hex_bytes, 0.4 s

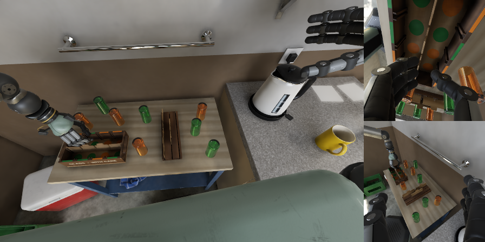R 264 162 286, -79 44 43, 45 -7 89, 126, tips 0 -75 145, 23 74 147, 0 74 147, -23 74 147. L -422 579 302, 36 93 -5, -23 14 96, 21, tips 0 21 145, 23 -18 147, 0 -18 147, -23 -18 147. Base. Camera 707, 0 83 56, 100 0 0

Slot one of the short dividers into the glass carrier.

80080080080080080000080080080080080080080080080080080080046286689B6CF77D4A4D4B800800800800800800800800800800800800800800800
